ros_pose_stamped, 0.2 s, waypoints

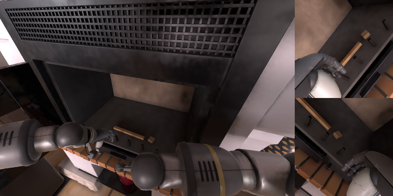R 533 89 734, -14 0 -99, 99 0 -14, 58, tips 12 4 104, 18 75 105, 3 74 105, -11 74 103, -23 76 91. L 567 310 742, 1 7 -100, -98 17 1, 57, tips 13 -5 104, 17 -74 106, 3 -74 106, -11 -74 102, -23 -76 91. Camera 342 31 1206, 77 29 -56, 35 -94 0
right_pose: {position: {x: 0.5327, y: 0.0887, z: 0.7335}, orientation: {x: -0.706, y: -0.705, z: 0.051, w: 0.049}}
right_gripper: {position: 0.0576}
right_thumb: {thumb_x: 0.0123, thumb_y: 0.0040, thumb_z: 0.1042}
right_index: {index_x: 0.0181, index_y: 0.0745, index_z: 0.1052}
right_middle: {middle_x: 0.0030, middle_y: 0.0739, middle_z: 0.1051}
right_ring: {ring_x: -0.0106, ring_y: 0.0741, ring_z: 0.1026}
right_little: {little_x: -0.0229, little_y: 0.0764, little_z: 0.0912}
left_pose: {position: {x: 0.5674, y: 0.3098, z: 0.7424}, orientation: {x: -0.642, y: 0.766, z: 0.025, w: 0.025}}
left_gripper: {position: 0.0568}
left_thumb: {thumb_x: 0.0128, thumb_y: -0.0046, thumb_z: 0.1044}
left_index: {index_x: 0.0174, index_y: -0.0741, index_z: 0.1056}
left_middle: {middle_x: 0.0028, middle_y: -0.0737, middle_z: 0.1056}
left_ring: {ring_x: -0.0106, ring_y: -0.0745, ring_z: 0.1024}
left_little: {little_x: -0.0232, little_y: -0.0762, little_z: 0.0913}

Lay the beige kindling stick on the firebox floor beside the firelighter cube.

finished: true
